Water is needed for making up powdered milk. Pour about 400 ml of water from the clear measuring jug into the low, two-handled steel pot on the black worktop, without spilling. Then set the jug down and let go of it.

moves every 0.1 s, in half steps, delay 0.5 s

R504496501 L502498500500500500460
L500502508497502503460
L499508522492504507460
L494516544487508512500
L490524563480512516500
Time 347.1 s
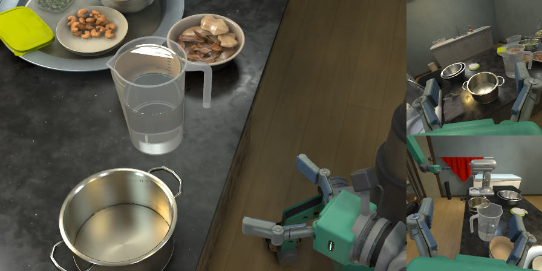C549 R511675546468507405408521532116e578658665 L519681389419507558559508581116e588599378

L490532576475516519500e455524509
L488534581474518523500e448528513
L487534585474518525500e448532513
L487534585476516525460e450534514
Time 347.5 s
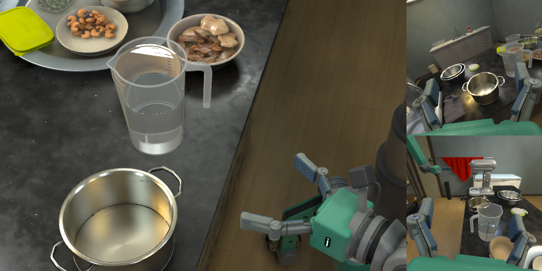C549 R511675546468507405408521532116e578658665 L518683393421506560561515578116e586600378

L490534584476516525482e447534519
L490536584476518525500e443536524
L488534583478518528500e445538529
L488534583479516528500e446538531
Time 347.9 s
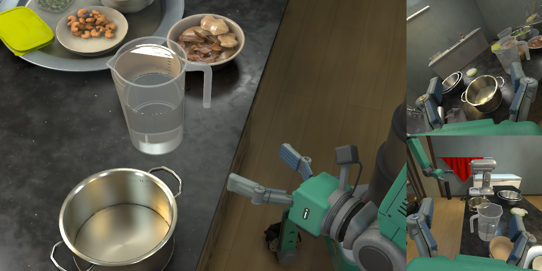C549 R511675546468507405408521532116e578658665 L515692413428505569565541564076e576606380

L488536583479516528500e445540537
L488536583479516528500e446540541
L488536581479516530500e449542544
L489536579481516531500e451544547
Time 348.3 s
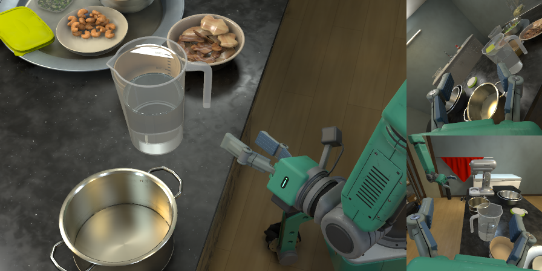C549 R511675546468507405408521532116e578658665 L512699428435504576562561549067e565614384

R504496501 L487540577483516531500e452548551
L485544577483516531500e454552551
L484550572483514531500e458558552
L483556566485514531500e460564551
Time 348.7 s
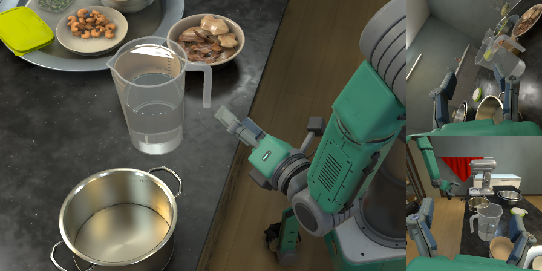C549 R511675546468507405408521532116e579658665 L509707447444503583552579532066e554622392

L483564558487516532500e465570548
L483566551486516534500e469576548
L483572541486514534500e474584543
L481574531489512532500e481584539
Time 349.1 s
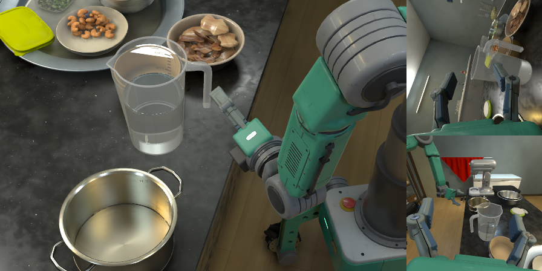C549 R511675547468507405408521532116e579658665 L505717463453502588534593516066e544633403

L484564519490510526500
L490548510494508519500
L495524505495504511500
L500510500
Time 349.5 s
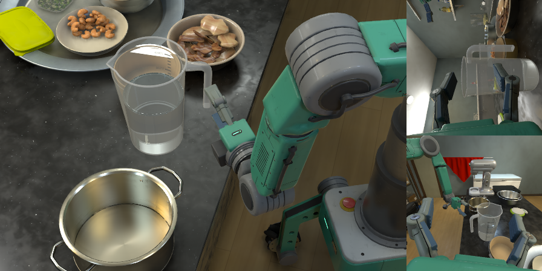C549 R511675547468507405408521532116e578658665 L500734476465500594508600503066e537649413

hold
hold
hold
hold
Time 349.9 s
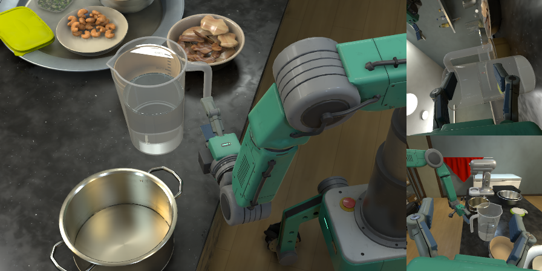C549 R511675547468507405408521532116e578658665 L497743478470500595496600499066e536661417

hold
L505494497
hold
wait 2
L498498510
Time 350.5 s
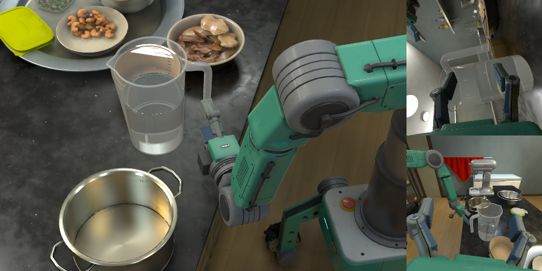C549 R511675547468507405408521532116e579658665 L497743478470500595496600498066e536661417

L492498525
L487500540
L485500550
L484500556e495512540
